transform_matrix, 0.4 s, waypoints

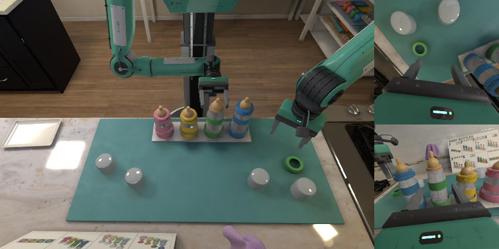R 395 52 108, 100 0 -3, 0 -100 0, 76. L 548 263 126, 0 0 -100, -58 -82 0, 78. Base. Camera 905 -28 668, -60 -3 -80, -2 100 -2
right matrix: 0.035 0.001 0.999 0.395 0.004 -1.000 0.001 0.052 0.999 0.004 -0.035 0.108; gripper: 0.076
left matrix: 0.816 -0.579 -0.003 0.548 -0.579 -0.816 -0.001 0.263 -0.002 0.002 -1.000 0.126; gripper: 0.078
base: 0.000 0.000 0.000

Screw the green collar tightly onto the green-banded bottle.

right matrix: 0.035 0.001 0.999 0.398 0.003 -1.000 0.001 0.052 0.999 0.003 -0.035 0.108
left matrix: 0.964 -0.266 0.007 0.589 -0.266 -0.964 0.004 0.311 0.006 -0.005 -1.000 0.055
